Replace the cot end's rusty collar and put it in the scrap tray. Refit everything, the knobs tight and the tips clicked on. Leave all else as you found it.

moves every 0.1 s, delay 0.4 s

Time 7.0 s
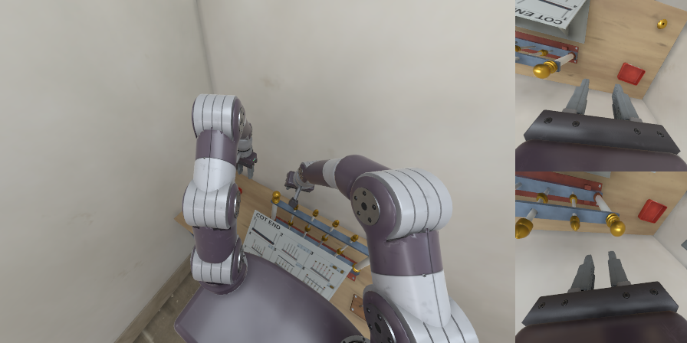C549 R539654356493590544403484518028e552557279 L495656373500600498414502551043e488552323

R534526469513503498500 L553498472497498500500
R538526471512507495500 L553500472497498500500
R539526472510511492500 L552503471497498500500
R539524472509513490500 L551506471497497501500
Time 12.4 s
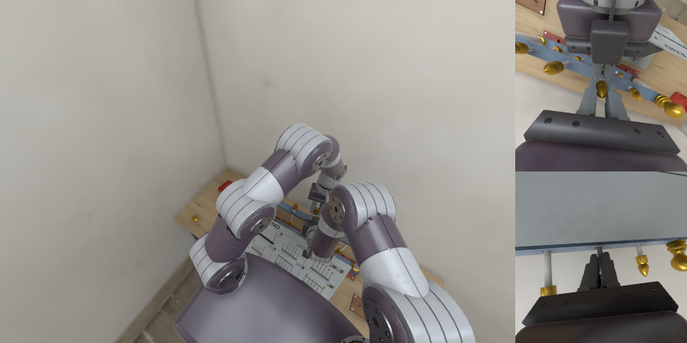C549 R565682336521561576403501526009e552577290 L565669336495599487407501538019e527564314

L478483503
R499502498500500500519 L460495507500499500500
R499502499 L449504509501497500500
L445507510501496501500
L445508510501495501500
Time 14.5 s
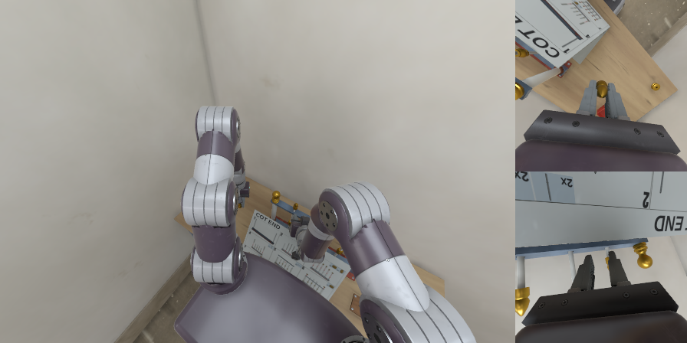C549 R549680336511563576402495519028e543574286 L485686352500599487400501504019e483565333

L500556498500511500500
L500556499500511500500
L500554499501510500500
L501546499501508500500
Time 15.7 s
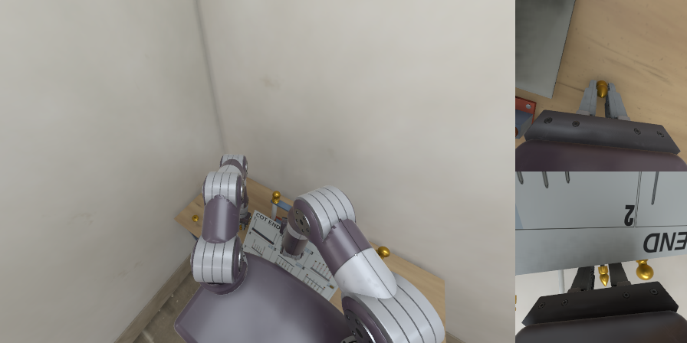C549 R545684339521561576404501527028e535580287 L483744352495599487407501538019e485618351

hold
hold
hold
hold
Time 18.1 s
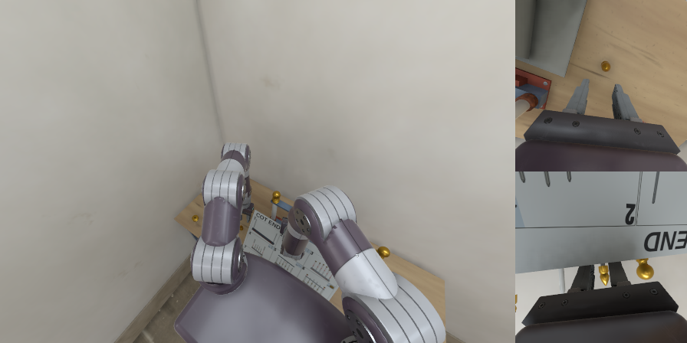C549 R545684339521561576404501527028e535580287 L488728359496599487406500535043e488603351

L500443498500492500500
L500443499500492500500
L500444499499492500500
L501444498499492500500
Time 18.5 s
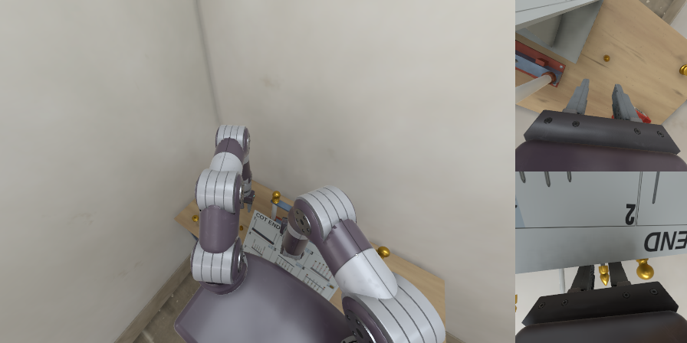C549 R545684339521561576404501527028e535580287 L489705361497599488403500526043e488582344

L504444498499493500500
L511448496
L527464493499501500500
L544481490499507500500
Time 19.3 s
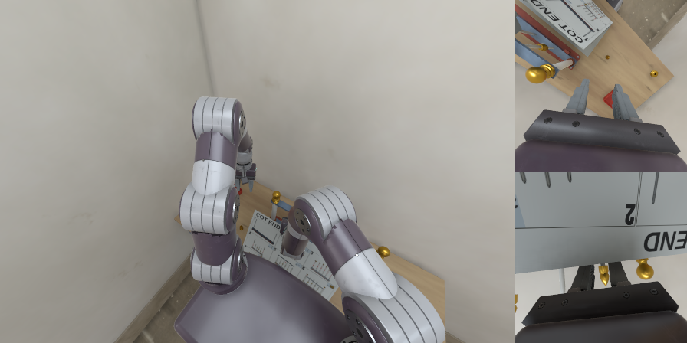C549 R546683339522561576404501527028e536580287 L494662360499599488400500509043e488553322

L555499486500510499500
L555500487500509499500
L554506488500507499500
L550514489499506499500
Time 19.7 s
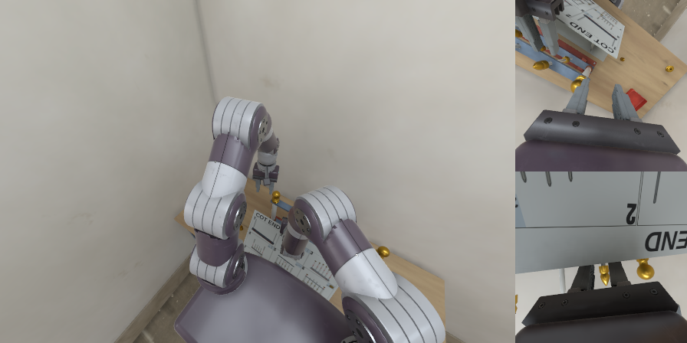C549 R545684339522561576404501527028e535580287 L516660355496599487403500524043e499553319

L535528491
L518539494500500499500
L506538497
L502529498
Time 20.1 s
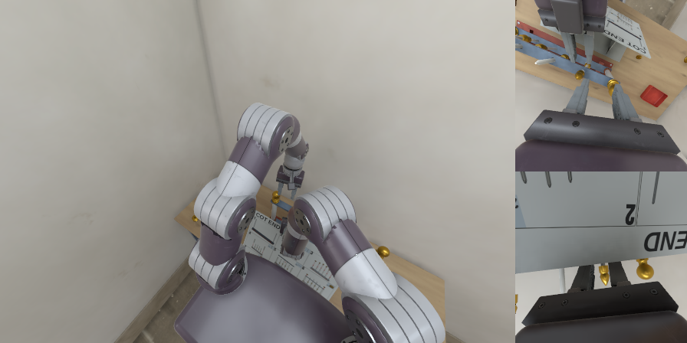C549 R545684339522561576404501527028e535580287 L538661350495599488407500536043e511556318

L500519498
L500512499
L500505499
hold
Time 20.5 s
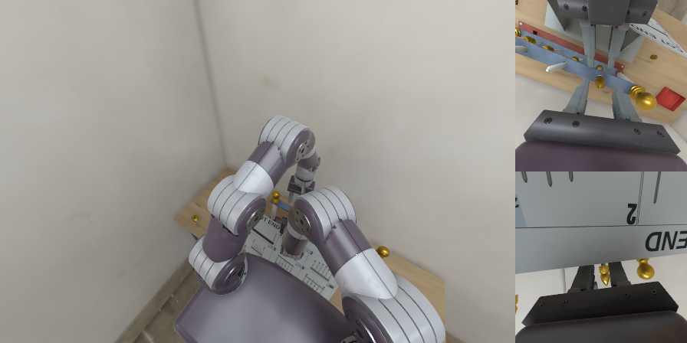C549 R545684339521561576404500527028e535580287 L547675348494599487408500538043e519565322

hold
L500499499500499500460
L500499499500499500460
L501499499500500500471
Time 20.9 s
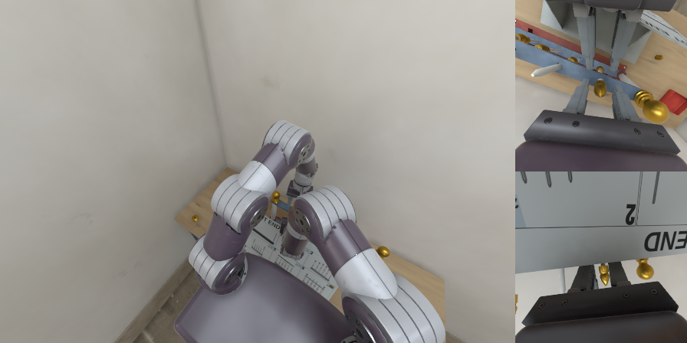C549 R545684339521561576404501527028e535580287 L547681348495599487408500538043e521569324

L500499499
hold
hold
L500495499
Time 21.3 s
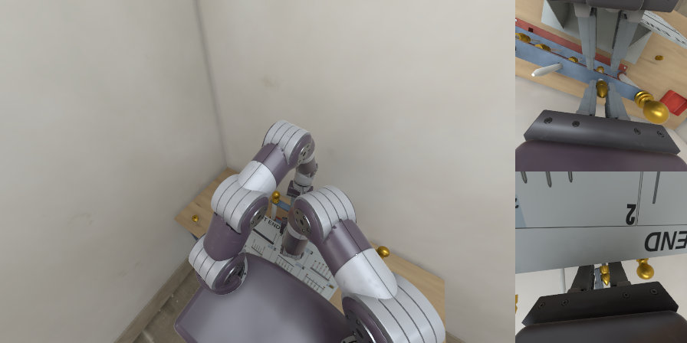C549 R545684339521561576404500527028e535580287 L547681348495599487407501537020e521569324

R500499500 L500490499
R502499507500499501500 L500487499
R504500514 L500487499
R504500516 L500490499
R504499513500499500500
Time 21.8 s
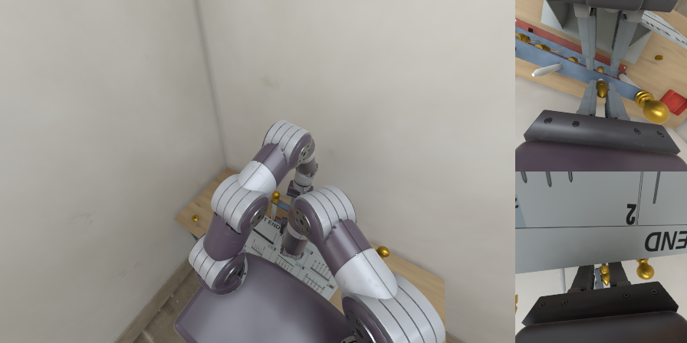C549 R545684339521561576404500527028e535580287 L547680348495599487407501538019e521569324

R503499509
R502499506
hold
R500499500
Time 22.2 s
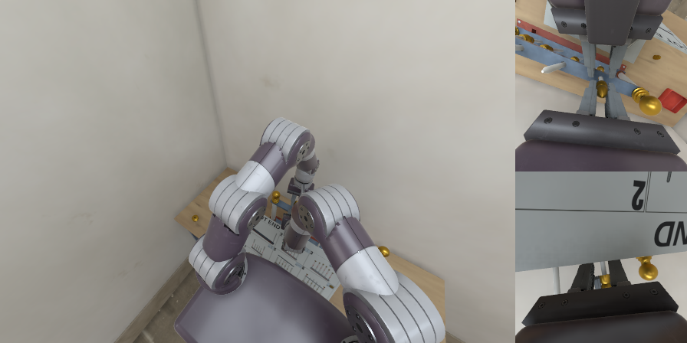C549 R546684344520562576403500526028e538580289 L547676348495599487407501538019e520566322

hold
R500499499500500500472
hold
hold
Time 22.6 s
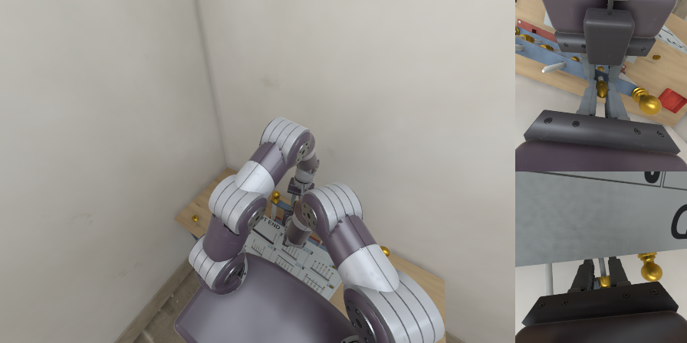C549 R547684348520562576403500525028e539580290 L547676348495599487407501538019e520566322

hold
hold
hold
L500496499
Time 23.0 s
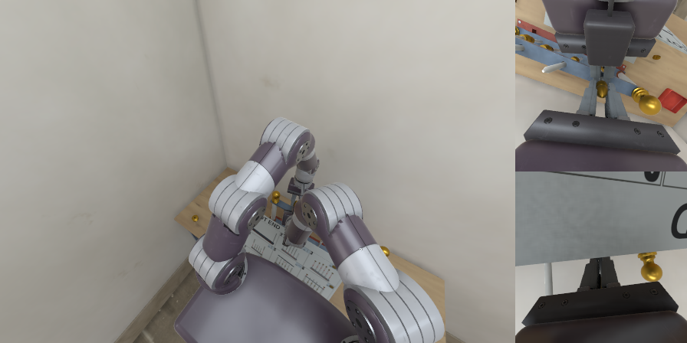C549 R547684348520562576403500525009e539580290 L547676348495599487407501538019e520566322

R500500498 L500493499
L500491499
R500503498 L500490499
L500489499
L500490499
R500499499
hold
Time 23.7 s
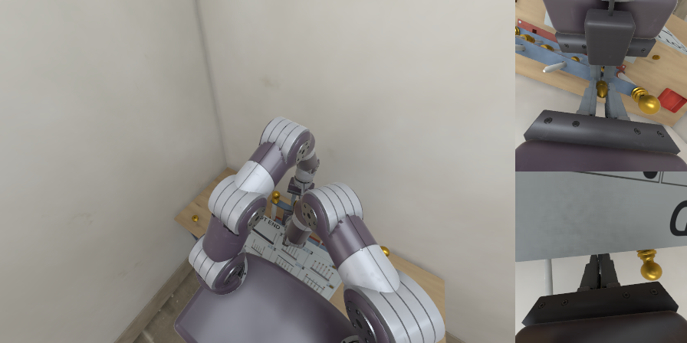C549 R547683348520561576403500525009e539580290 L547675348495599487407500538019e520566322

hold
L499488500
L497477504
L487479518500498500500
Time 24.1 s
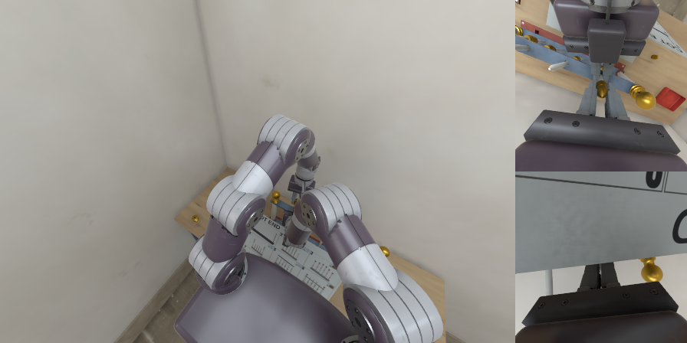C549 R547685348520562576403500525009e539581290 L547672348495599487407501538019e519564321

R500499498501500500519 L478490534500496500500
R499499499 L472500544500495500500
L469505546501495501500
L467514541501495501500
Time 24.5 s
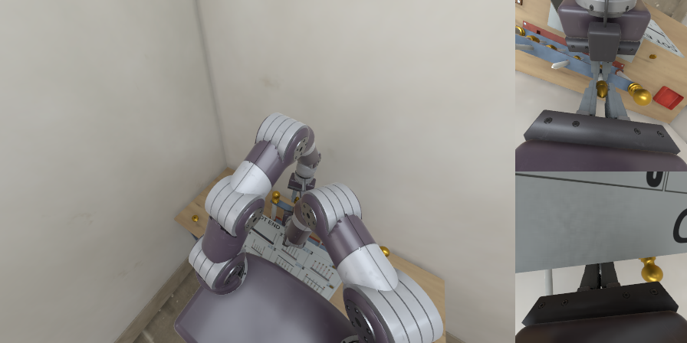C549 R547685348520562576403500525009e539581290 L547668349496599487407501538019e517561320

R500499497500500500516 L467523535502496500500
R498499487 L468533528502498500500
R495498476499500501500 L469540521
R494493473498497504500 L470545513
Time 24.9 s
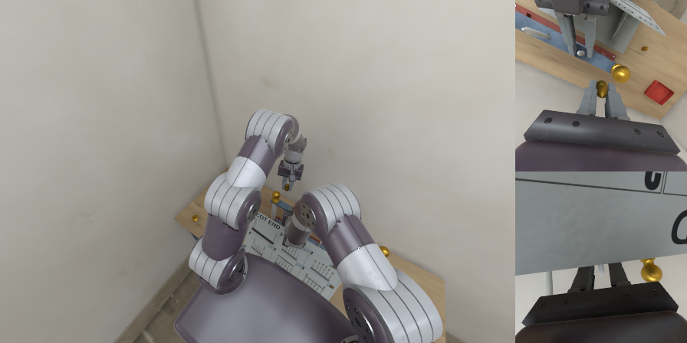C549 R547684348520561576403500525028e539581290 L537666365496599486405501532019e511564328

R494486476496494508500 L472548508501501500500
R497476488493493511500 L474549505501502500500
R500467498491493513500 L475550504501502501500
R501462502490493514500 L475551503501502501500
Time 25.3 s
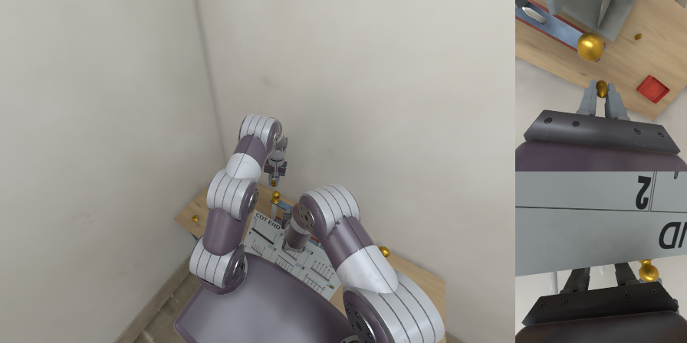C549 R546684343519562576403500525044e538580288 L523679378497599486404501528019e506574339

R500462500489494513500 L475551502501503500500
R501463497486498508500 L474550502501503500500
R505464495484502502500 L474550502
R512470493483506500500 L474550502501502501500
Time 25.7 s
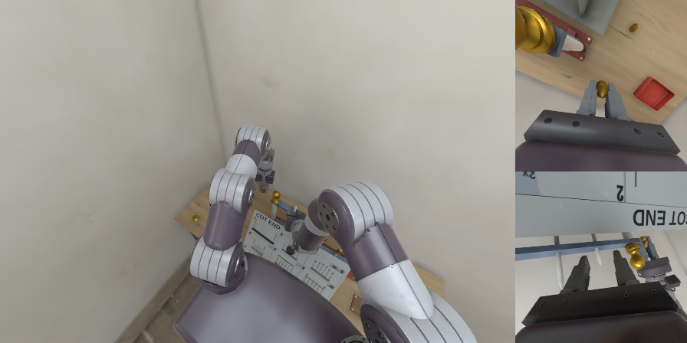C549 R544675338503570572402487517044e546568282 L512699382497599486405501530019e501589348

R521478492483509500500 L476550502501503500500
R528488491484510500500 L482546501501503500500
R533495490484511500500 L488540500501503500500
R534499489485512501500 L494529499
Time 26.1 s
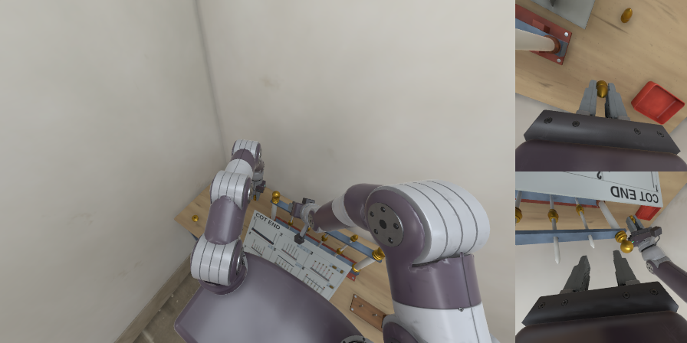C549 R545661337492581558404478517044e554553270 L501720383496599486406501533019e495606353

R533500489485512501500 L498519499
R532500489485512501500 L500512498
R532500489485512501500 L501508498501500501525
R531500490485512501500 L501504500
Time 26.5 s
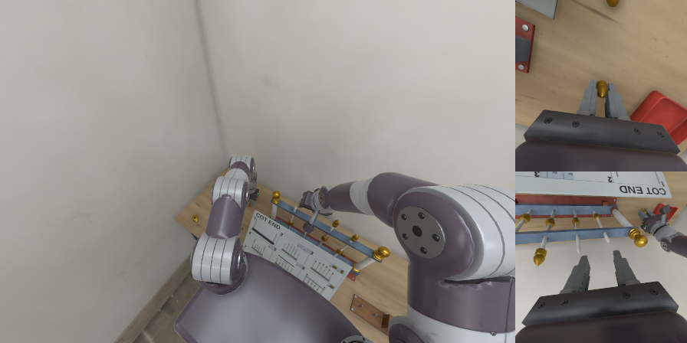C549 R555655334498592538407484534044e558549266 L494740384496599486407501537019e491625355

R531500490486513501500 L500502499500501500500
R529501491486512503500
R527503491487512505500
R520509493489510506500
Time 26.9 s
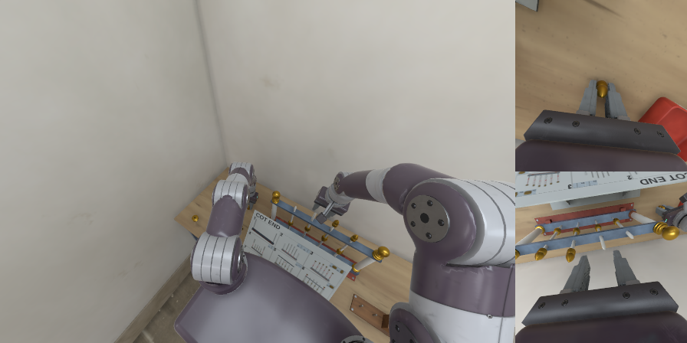C549 R568655330500598518415491552044e564550270 L493746385495599487407500537029e491631354

R512515494491507506500
R505512496495504504500
hold
R499500499500500500500
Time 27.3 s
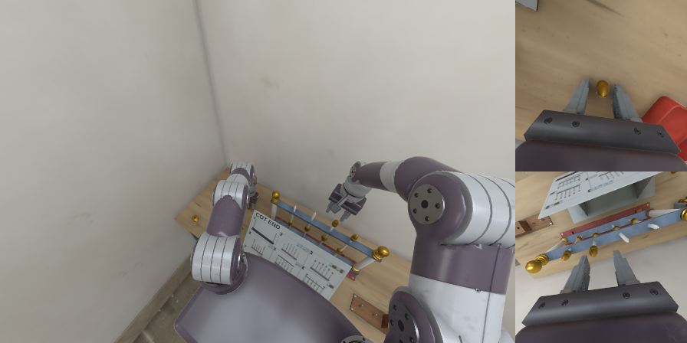C549 R579656326496600498426498567044e570554275 L493746385495599487408500538044e490631354

hold
L499500499
L499490499
L499477498
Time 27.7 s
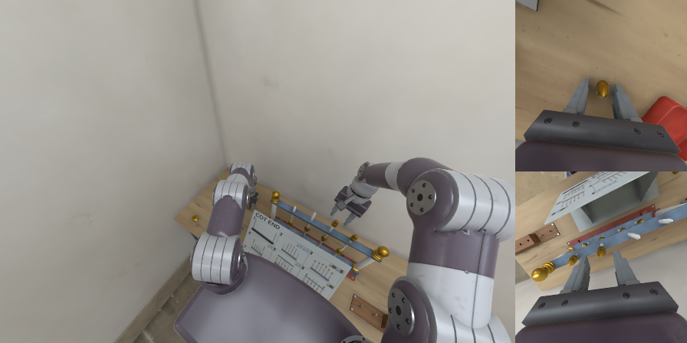C549 R583661325490599491431500572044e574559279 L493746385495599487408500538044e490631354

Re499500500 L501462495502499499500e501456505
L502453490504498499484
L504448484507498498500
L505449479508498497500
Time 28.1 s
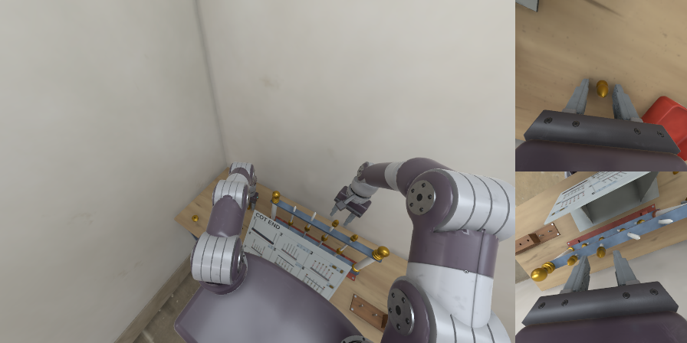C549 R583661325490599490431500572044e574559279 L493745385495599487408500538044e490630354

L505449477509498497500
R500499499 L505450476510498497500
L508451475510499498500
L513453474510500498500
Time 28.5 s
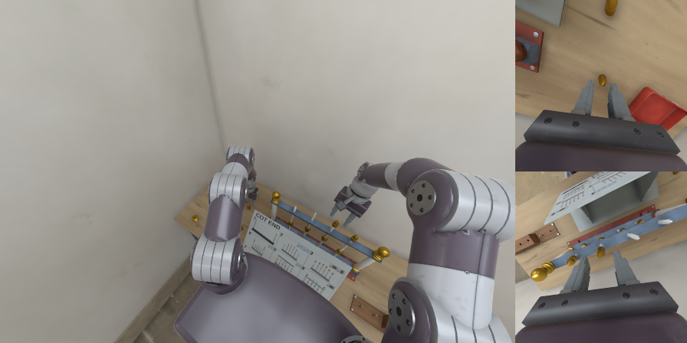C549 R583661324490599490431500572044e574559279 L494727381497600493407500536028e491608354

Re500500501 L519459473510503497500e508463458
Re500499501 L524466472510505497500e507476444
Re500499501 L532474470510508496500e507489435
Re500499501 L540481469510511496500e506498434
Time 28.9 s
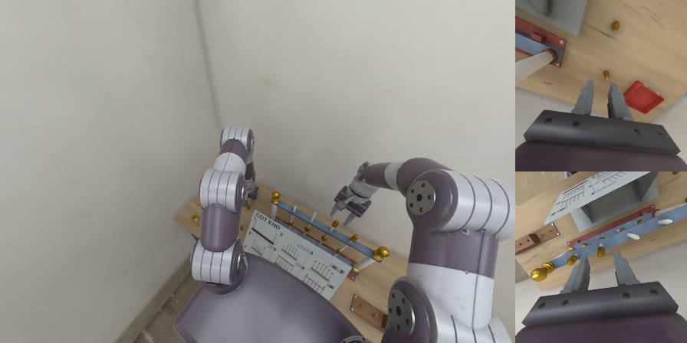C549 R583661325490599490431500572044e575559279 L496707372501600508406499534028e491584345

Re500499501 L538488473508511496500e504504445
Re501499501 L531493480505509497500e501507461
Re502500501 L526496485503508497500e500507472
L523497487503507497500e500505478
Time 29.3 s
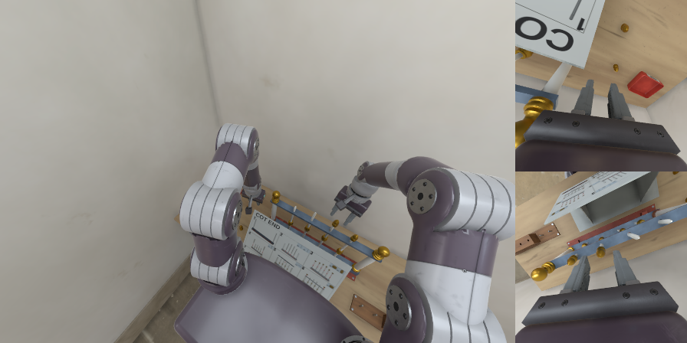C549 R583660325490599490431500572044e574558279 L505692361506597523408497539028e494571324

L524497485503507497500e503502484
L533495479505510496500e509499488
Re501501500 L544493472506514494500e517493493
L550493468506516492500e522493495
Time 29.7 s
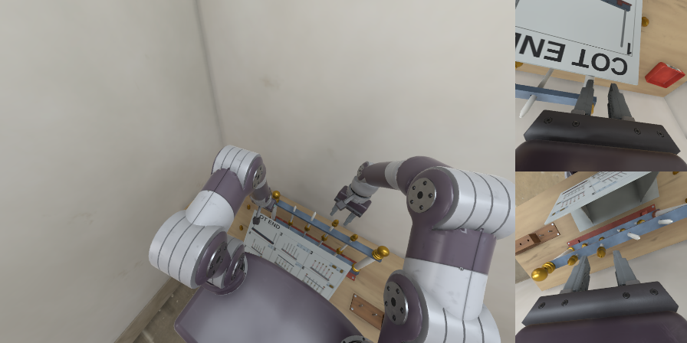C549 R583661325490599491431500572044e575558280 L517690353515594530414497551028e495573308

Re500503499 L551494467506517491500e525495497
L550493469507516489500e527496498
Re500502499 L548494469506514488500e529501498
L545492470506512486500e525504495
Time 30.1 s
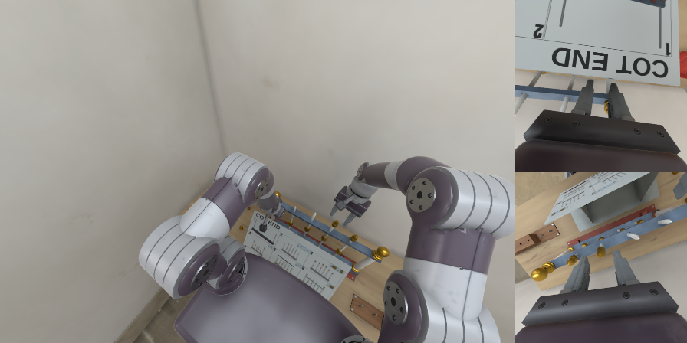C549 R583661325490599491431500572044e575558280 L530688346524591534422497562028e499572303

Re500501499 L542494471506510485500e518511489
L541492473508506486500
L540493475510501488500
L534494479510497490500
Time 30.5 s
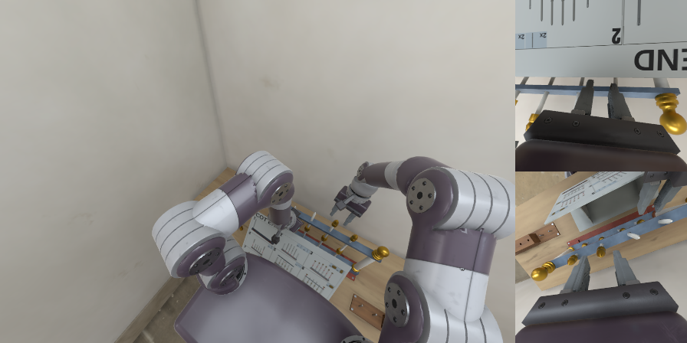C549 R583661325490599491431500572044e574558280 L549686333543583535437500577028e510571301

L526495483508496492500
L514496489504497495500
L505498495
hold
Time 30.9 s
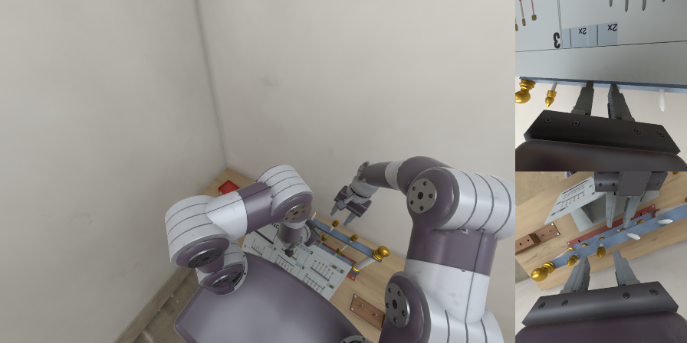C549 R583660325490599491431500572044e575558280 L566683322560569540443502582028e518575293

hold
hold
hold
hold
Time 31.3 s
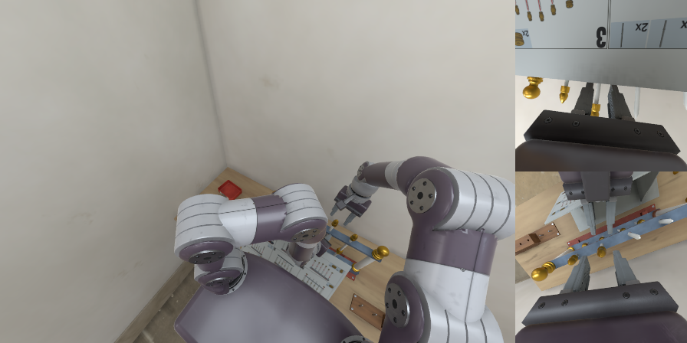C549 R582660325490599491431500572044e574558280 L573681318563562547440500580028e522578287

R500511500 L508499505501500500500
R500523500 L516499510
R500527500 L517500512
R500522500500500500500 L514499510
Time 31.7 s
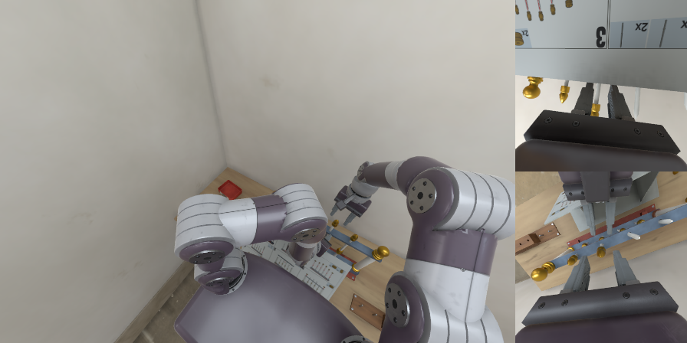C549 R583660325490599491431500572044e574558280 L574681318563562547440501580028e523578287

R500516499 L510499507
R499510499 L506498504
R499504499 L503498502
hold
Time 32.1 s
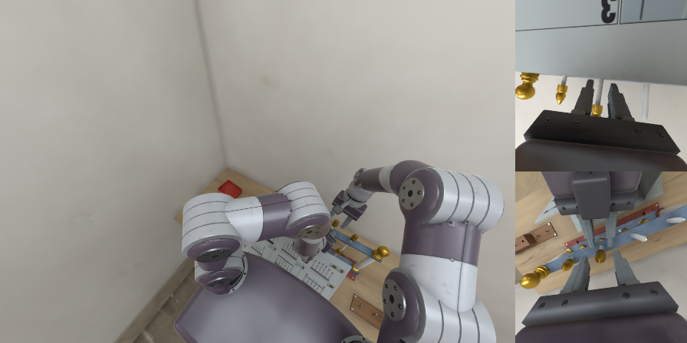C549 R583669325490599490431500572044e575562284 L579682322563561547440500580028e524580289

hold
R499499499500500500460 L499500499500500500472
R499499499500500500460
R499499499500500500461 L499499499
